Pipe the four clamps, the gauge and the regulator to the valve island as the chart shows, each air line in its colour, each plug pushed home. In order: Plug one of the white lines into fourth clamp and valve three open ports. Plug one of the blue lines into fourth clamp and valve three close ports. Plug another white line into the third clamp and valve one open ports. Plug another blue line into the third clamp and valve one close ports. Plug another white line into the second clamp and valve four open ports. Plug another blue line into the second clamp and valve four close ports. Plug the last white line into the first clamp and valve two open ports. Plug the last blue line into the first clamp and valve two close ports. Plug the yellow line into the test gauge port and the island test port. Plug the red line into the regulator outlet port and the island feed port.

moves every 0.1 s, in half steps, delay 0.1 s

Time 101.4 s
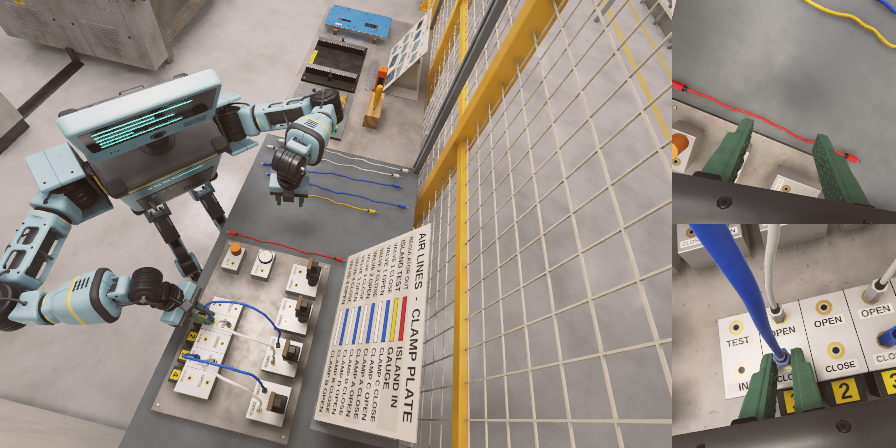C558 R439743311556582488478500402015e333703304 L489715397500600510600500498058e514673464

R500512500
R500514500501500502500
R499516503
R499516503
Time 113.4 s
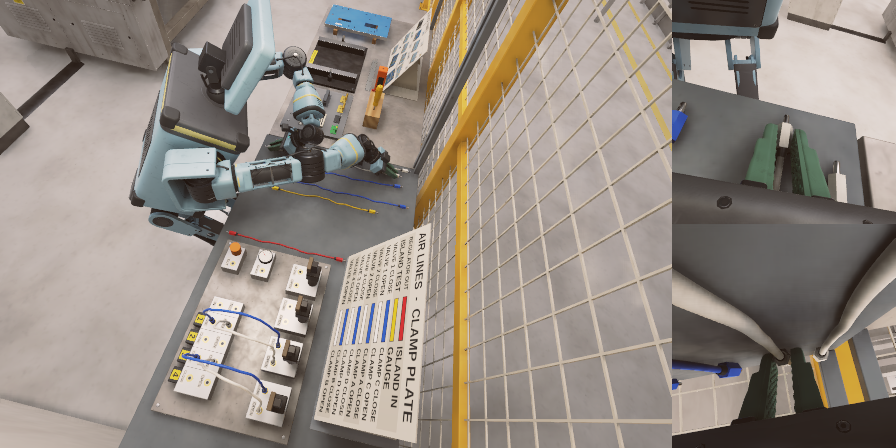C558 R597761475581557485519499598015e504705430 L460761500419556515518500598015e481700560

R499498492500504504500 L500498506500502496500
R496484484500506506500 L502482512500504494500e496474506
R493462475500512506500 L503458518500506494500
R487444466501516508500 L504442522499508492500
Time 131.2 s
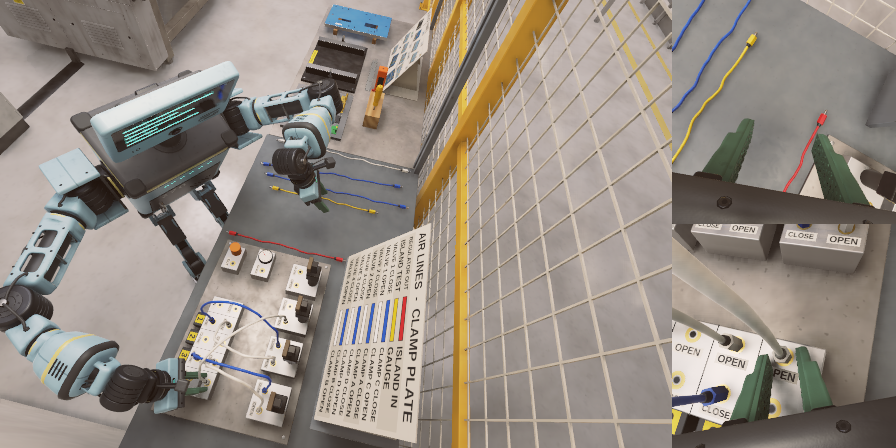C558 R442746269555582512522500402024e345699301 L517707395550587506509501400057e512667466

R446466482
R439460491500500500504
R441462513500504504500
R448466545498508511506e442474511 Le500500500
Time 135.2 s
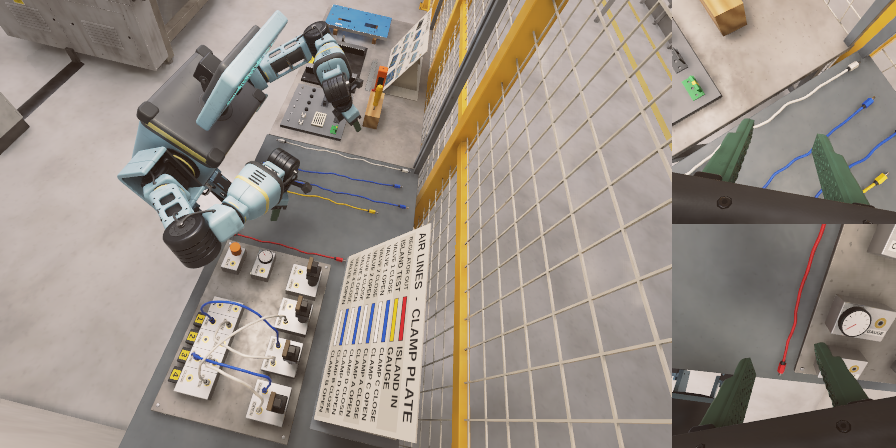C558 R475723395482598495522499403058e441668335 L542707486541587528554501416057e505667547

R493510545497512510500 L530516476504518492500
R491516578498518518500 L549530460506530487500
R485522604498526524500e573492575 L567538445508542482500
R481530627498532529500e582498593 L583548431507548478500
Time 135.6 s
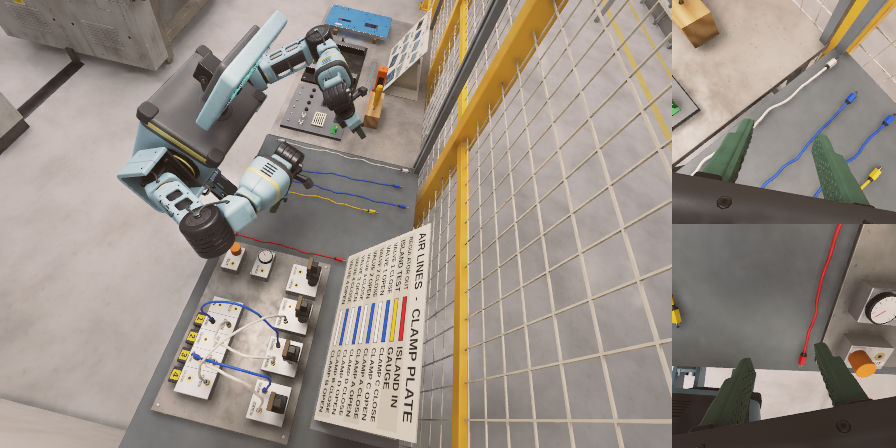C558 R474725407472596496512500401058e448667341 L550712479552582523540501408057e507668544

R477534639499534532500e584516601 L591552424505552475500
R476538641502532535500e577530599 L592556421504548475500
R476538637505530537500 L591556424502544476500
R477538617506524534500 L584558428499534481500e521538458
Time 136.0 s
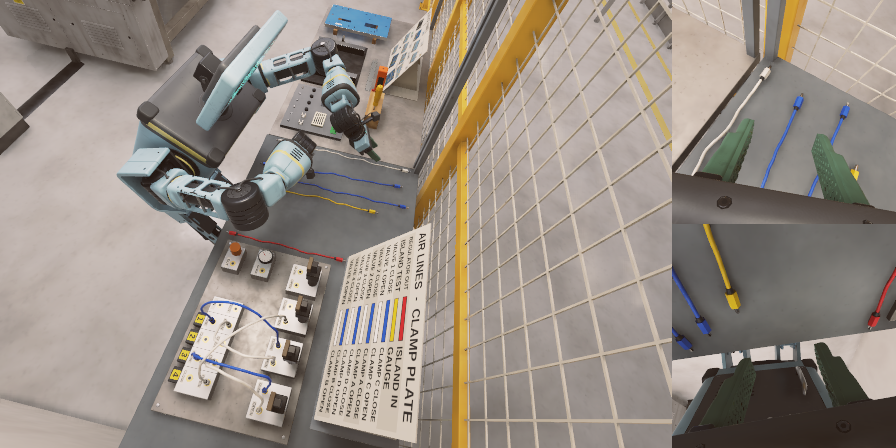C558 R470733436449586505489499401058e465669362 L568723463570572505506501400057e512675537

R480538595507516531500 L581560431498526484500
R484542572507508530500 L582566429498520484500
R487546556506504528500 L586576428497518486500
R489546545505500526500e523598532 L582574429498516488500
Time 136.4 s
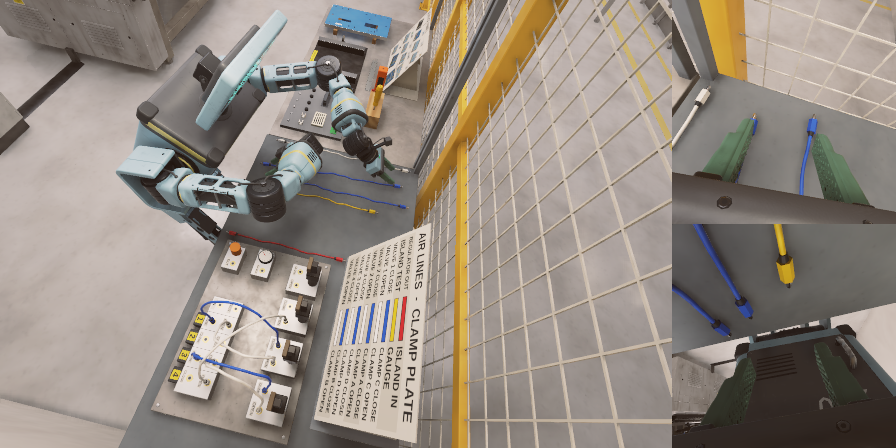C558 R466741455432572514479499402058e476682376 L586736447577563491488501401057e516685526

R491546538506500523500e517614522 L575568438498512488500
R491540527505500519500 L557552451498510490500
R494528517503500514500 L538538469
R498512511 L520510484499504496500
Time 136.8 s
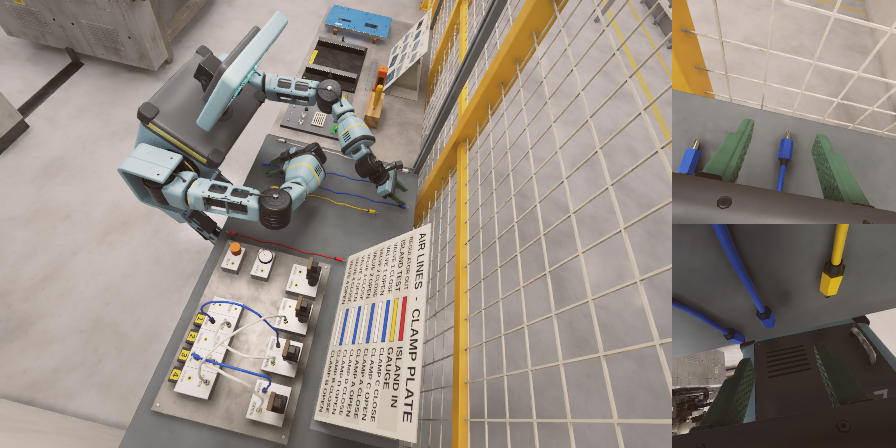C558 R464750462421559516479500402058e480702383 L600750435580558484480501402057e518698510

hold
hold
hold
hold
hold
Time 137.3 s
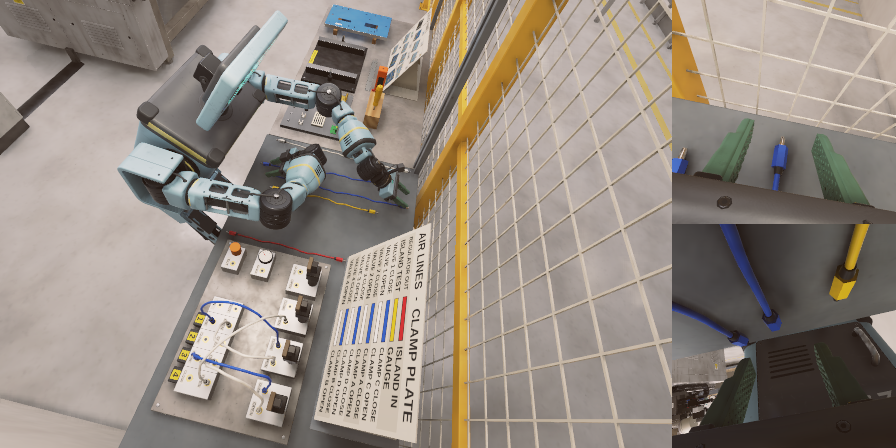C558 R464751463420558517479500402058e480704384 L601751434580557483479500402057e517700507

R499500498
hold
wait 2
R500508504501504502470 L497514497498498501471
R497520510 L493528492
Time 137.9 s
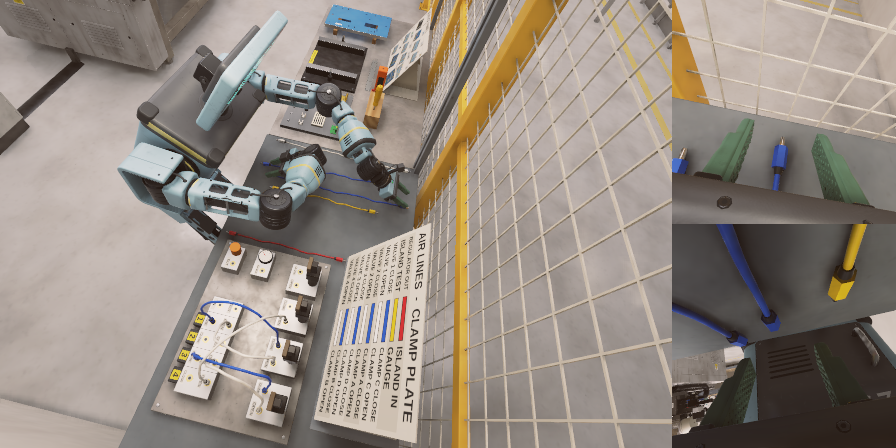C558 R464751463420558517479500402058e480704384 L601751434580557483479500402057e517700507

R498528507501504502500 L493538492500500500500
R499532503 L497536497
R500532500 L500532500
R500528500 L500528500
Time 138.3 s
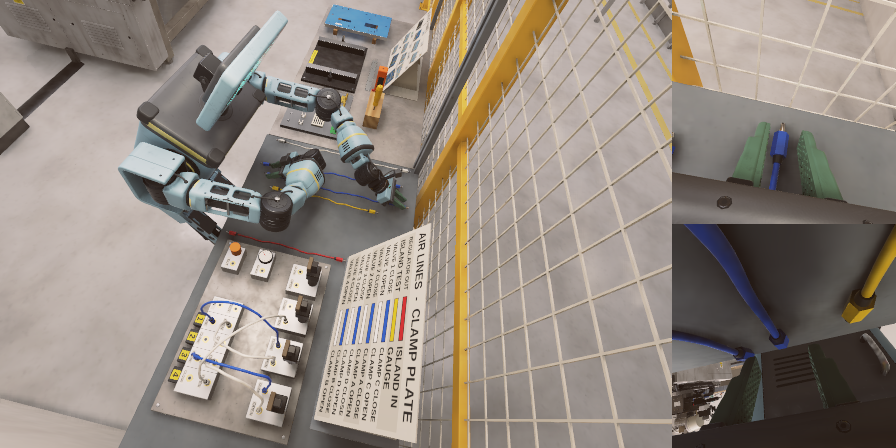C558 R464757464420557519477500403039e480708384 L600758433580557483479500402028e517704506

R500522500 L500520500
R500514500499500498472 L498514501500500500472
R500508500 L500508500
L500508500
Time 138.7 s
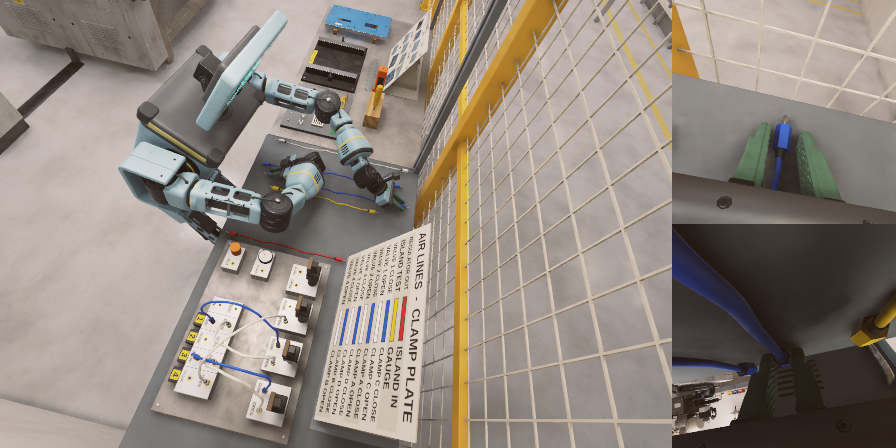C558 R464761464420557519477500403015e480711385 L600761432580557483479500402019e517707505

hold
hold
hold
R497494492497498499500 L500496504501498502500e501486497
R496482484499496496500 L501482508501494504500e500478500
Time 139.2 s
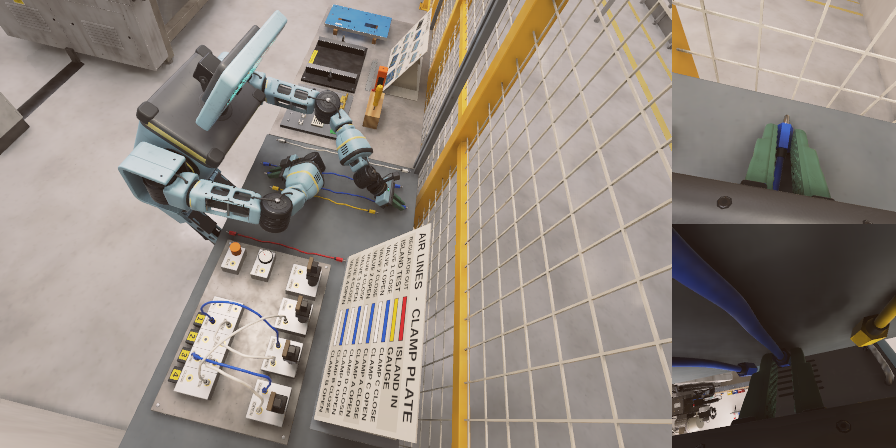C558 R464761464420557519477500403015e480711385 L600761432580557483479500402015e517707505

R494464477500496494500 L500460511500490506500
R493450469499494492500e497452469 L495444515501486508500
R492440454498492490500e494440466 L492434524502480512500
R490438440497488486500 L487430533502474516500
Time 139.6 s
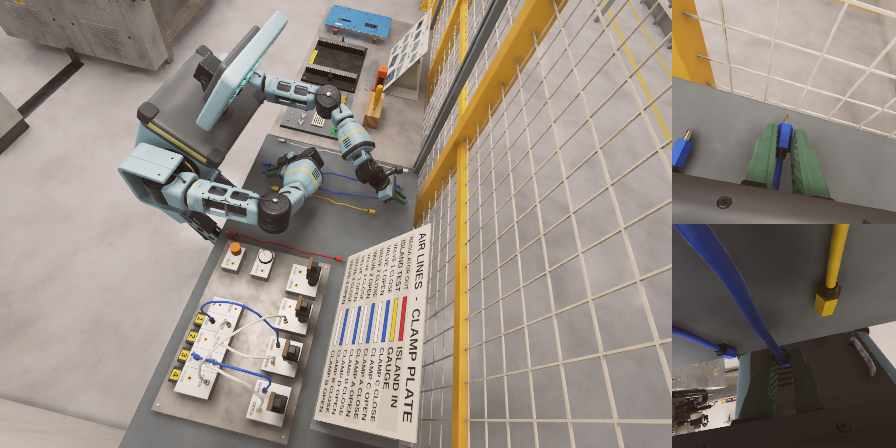C558 R462753458423561516480500402015e479704380 L599753435579561490488500401015e517701506

R492432409496482478500 L478422549498460524500
R493428383495476470500 L463422563497448531500
R497424367498474465500e442412400 L453416569494440536500
R502426361499472464500e428422397 L444420568491438538500e492454495
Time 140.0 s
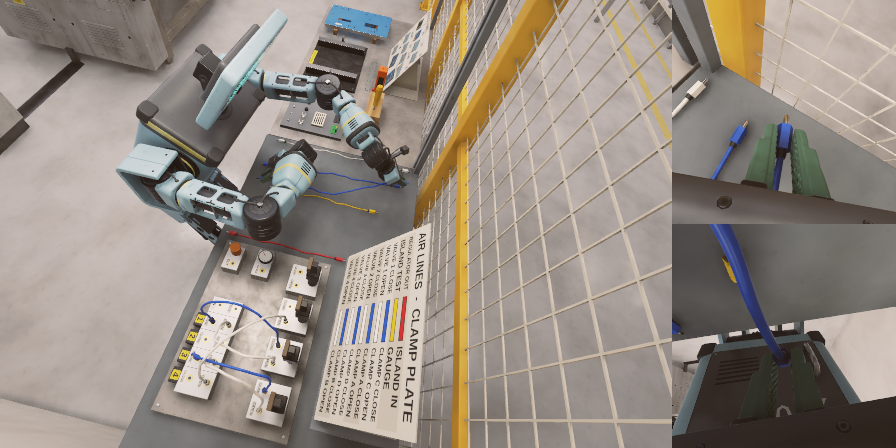C558 R460738438434575504494500400015e474689366 L594736447565575512519499402015e517690506

R508430365501470463500e418440400 L432426559486436537500e492452495
R516432370502468461500 L424424547481432535500
R527442377505468462500 L408440540475430535500
R541444380507468461500 L396440536471430532500e493468551
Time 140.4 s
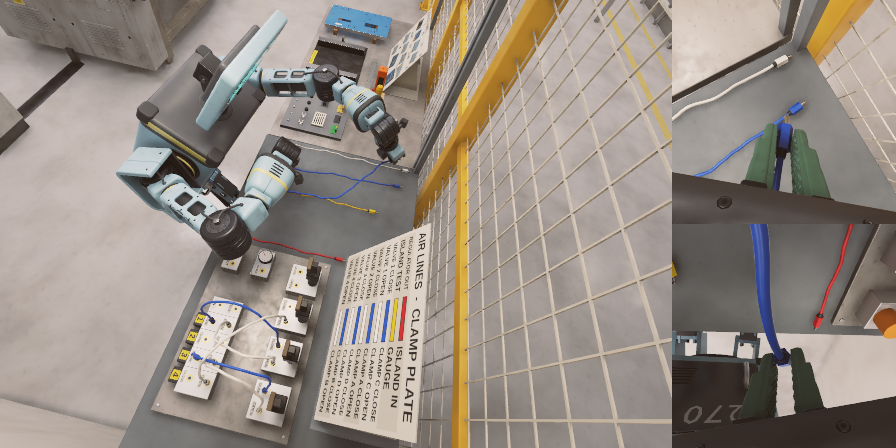C558 R462724409459591494516501401015e456676344 L579721459533591526562499422015e515681506

R551452389509470462500 L390446537469432526500e490454576
R553460401510472464500 L390456532468434523500e484454594
R549470420510474469500 L401468526468442518500e485472593
R546480440509478473500 L414480515471450513500e486490584
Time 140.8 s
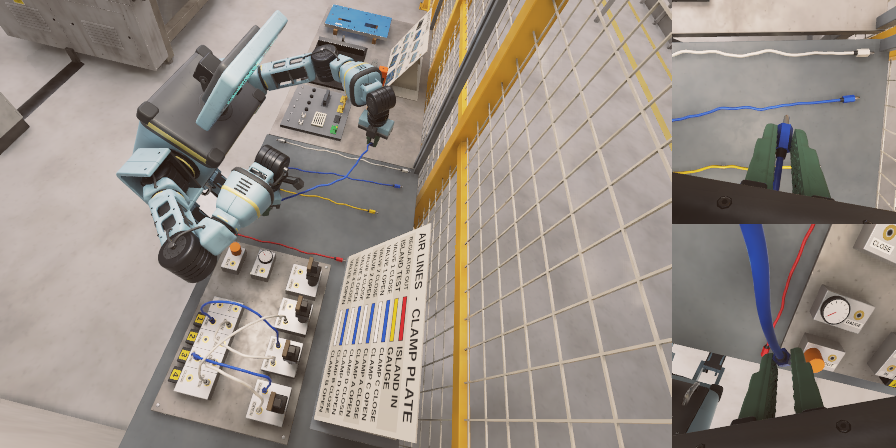C558 R471714387487599495537500407015e437676329 L556710466507599513591499459015e513672522

R545488454511480477500 L422486503474456510500
R539490462509482479500 L428488495477460506500
R528492472507488485500 L443492491482468504500
R519494482507492489500 L461496493488478502500
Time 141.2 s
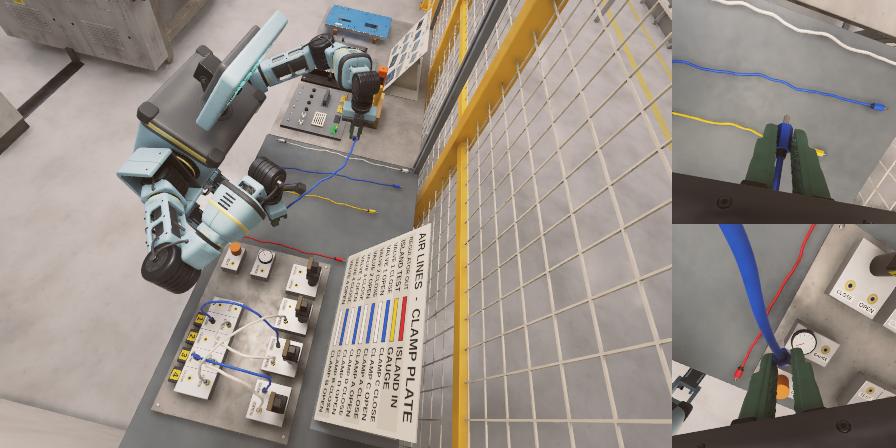C558 R480711377504600501549499413015e428681323 L540707467500600496599500489015e510671537

R512498491 L481498494
L493500498496496501500
L499500498
hold
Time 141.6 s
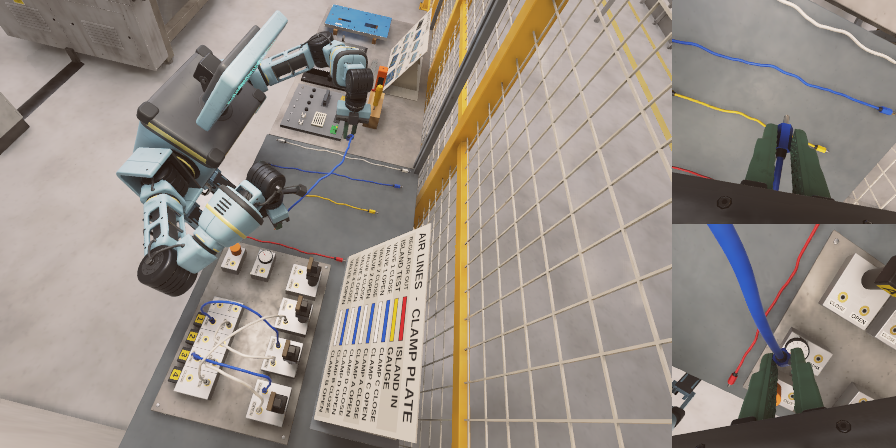C558 R482711375508600504551499414015e426682322 L536706466499600492600501496015e509672541

hold
hold
B500499497
B499496488
B498491473
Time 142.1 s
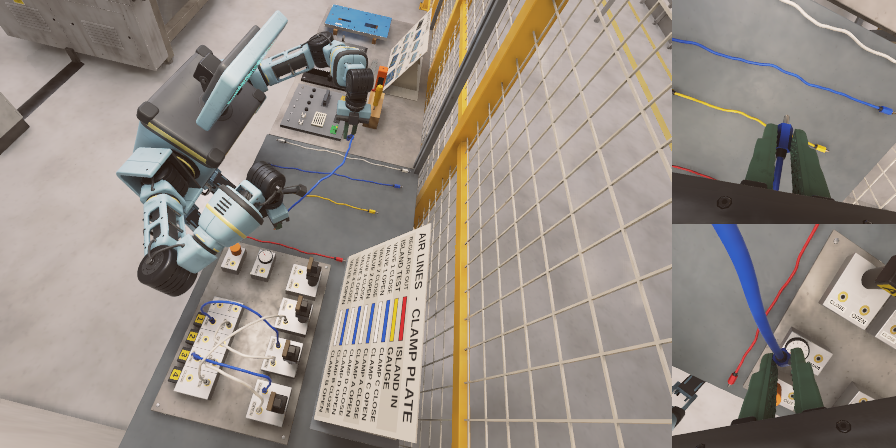C558 R481711375508600504551499414015e426682322 L536706466499600491600501496015e510672541

B497485457
B496481444
B495478435
B494476430
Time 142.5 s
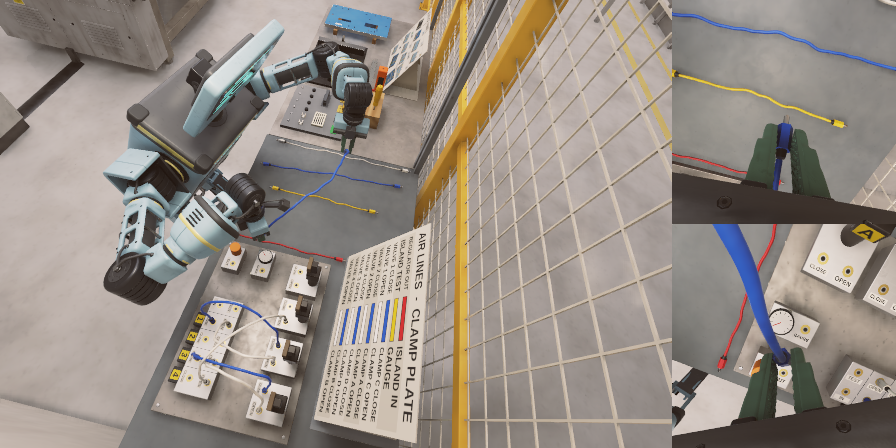C558 R468711361508600503541499409015e407682315 L533706445498600492599501484015e515672523

B494476430
B495478433
B496480440
B496484451
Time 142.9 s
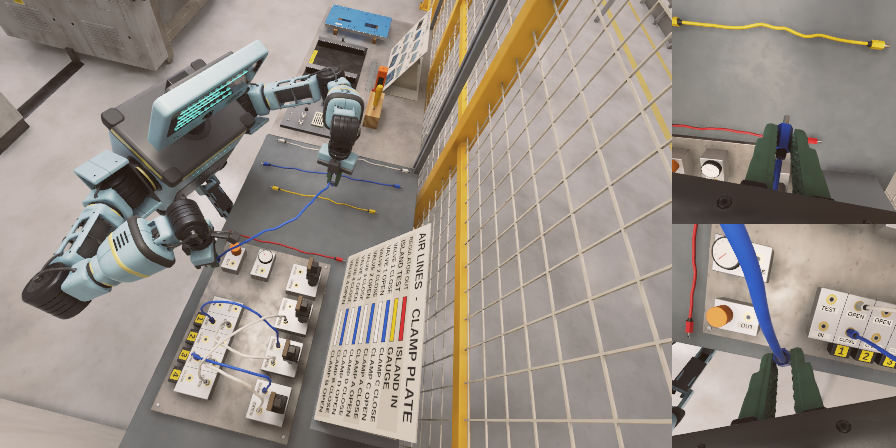C558 R439711340509600501521499402015e370682308 L520706409496600493593501464015e519672489

B497488466
B499494481
hold
hold
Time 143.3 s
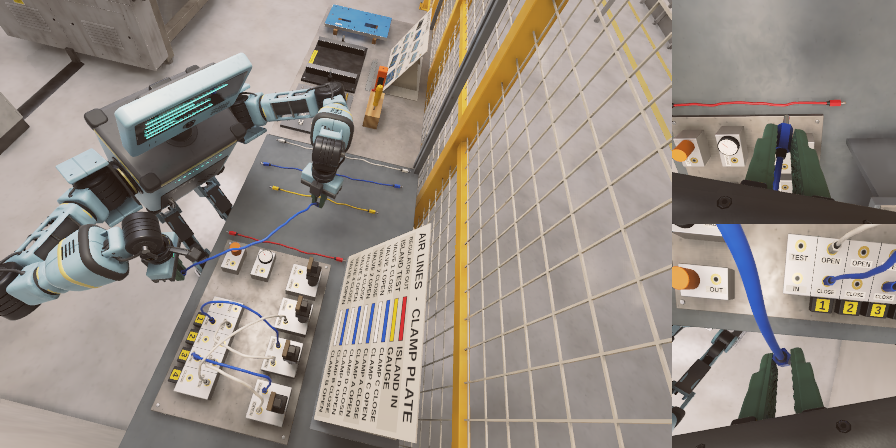C558 R422711332509600500510499401015e350682307 L510706391496600493589501454015e518672470

hold
hold
hold
hold
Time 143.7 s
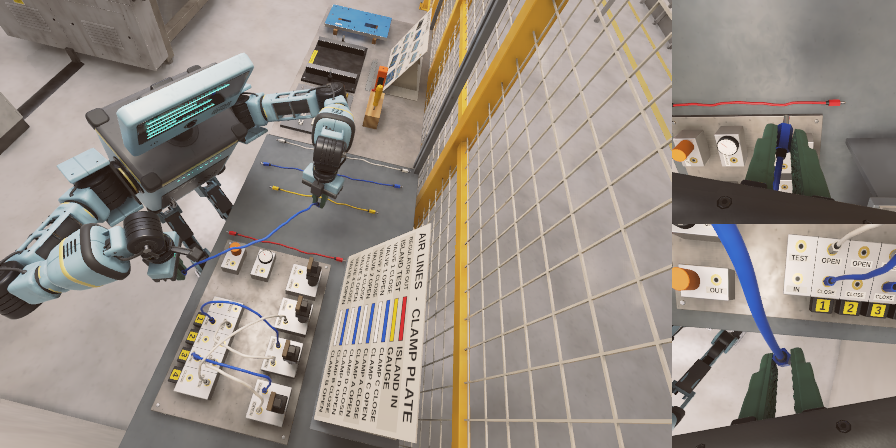C558 R423711332508600500510499401015e350682307 L511706392495600493589501454015e518672471

hold
R497502491 L490504474492488503500
R492506479501502497500 L478510440485474506500
R488510462500506496500 L464520398473456508500
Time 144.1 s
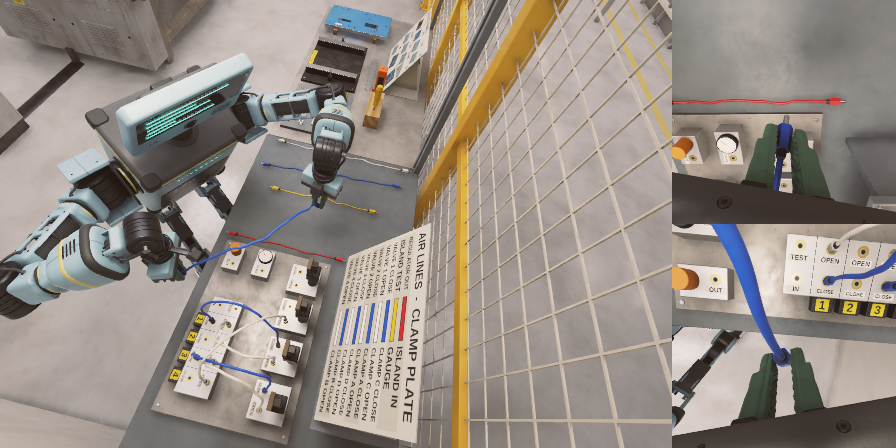C558 R423711332508600500510499401015e350682307 L510706390495599490590501457015e518672470

R482514447500508494500 L453526368464442507500e491506446
R479518437502506493500 L447532351459434505500e481496432
R476520430501508491500 L446534347457430499500
R473522421501510491500 L447538351459430494500
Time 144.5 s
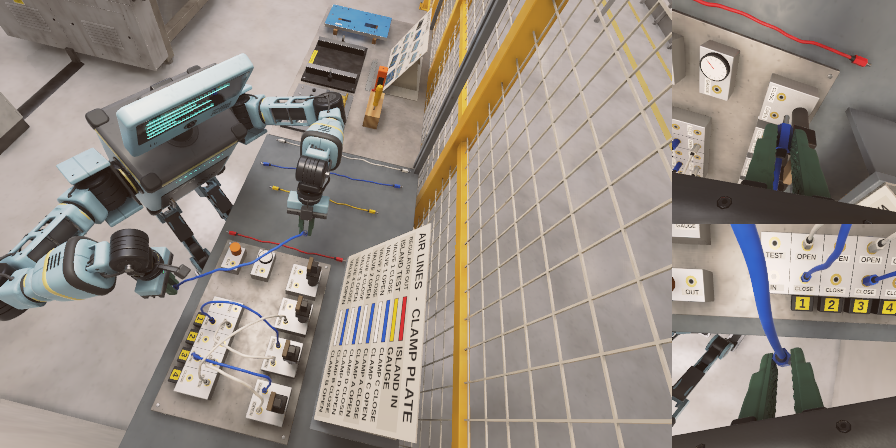C558 R419714321513599500506500400015e342687307 L501712364499594467600500495014e516673458

R472524412499510492500 L450540365465434492500
R470526409498510490500 L463542394476446492500e443498404
R470526407500512489500 L480546429485456495500e449504421
R472524412500512489500 L500552453492464496500e463518439
